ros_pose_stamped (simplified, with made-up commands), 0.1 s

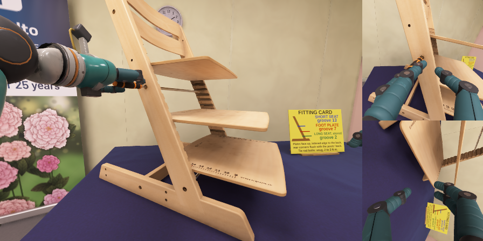R 492 -389 239, 83 25 -49, 47 15 87, 46, tips 0 -32 145, 12 31 147, -12 31 146. L 590 133 399, 96 -28 -6, -27 -95 14, 30, tips 0 34 146, 12 1 153, -12 -28 147. Base. Head 0 9. Camera 200 0 361, 99 0 -15, 0 -100 0
right_pose: {position: {x: 0.4919, y: -0.3893, z: 0.2394}, orientation: {x: 0.511, y: 0.697, z: 0.402, w: 0.301}}
right_gripper: {position: 0.0460}
right_thumb: {thumb_x: 0.0000, thumb_y: -0.0321, thumb_z: 0.1452}
right_index: {index_x: 0.0115, index_y: 0.0310, index_z: 0.1466}
right_middle: {middle_x: -0.0115, middle_y: 0.0311, middle_z: 0.1464}
left_pose: {position: {x: 0.5903, y: 0.1333, z: 0.3986}, orientation: {x: 0.724, y: -0.055, z: 0.672, w: 0.144}}
left_gripper: {position: 0.0303}
left_thumb: {thumb_x: 0.0000, thumb_y: 0.0338, thumb_z: 0.1455}
left_index: {index_x: 0.0115, index_y: 0.0009, index_z: 0.1528}
left_middle: {middle_x: -0.0115, middle_y: -0.0280, middle_z: 0.1467}
base: {forward: 0.0000, left: 0.0000, turn_left: 0.000}
head: {pan: -0.002, tilt: 0.150}

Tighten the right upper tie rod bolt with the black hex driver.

right_pose: {position: {x: 0.4925, y: -0.3897, z: 0.2386}, orientation: {x: 0.511, y: 0.698, z: 0.402, w: 0.301}}
right_thumb: {thumb_x: 0.0000, thumb_y: -0.0322, thumb_z: 0.1452}
right_index: {index_x: 0.0115, index_y: 0.0309, index_z: 0.1467}
right_middle: {middle_x: -0.0115, middle_y: 0.0313, middle_z: 0.1467}
left_pose: {position: {x: 0.5923, y: 0.1312, z: 0.3956}, orientation: {x: 0.722, y: -0.062, z: 0.674, w: 0.144}}
left_gripper: {position: 0.0280}
left_thumb: {thumb_x: 0.0000, thumb_y: 0.0340, thumb_z: 0.1455}
left_index: {index_x: 0.0115, index_y: -0.0131, index_z: 0.1561}
left_middle: {middle_x: -0.0115, middle_y: -0.0105, middle_z: 0.1414}
base: {forward: 0.0001, left: 0.0002, turn_left: 0.000}
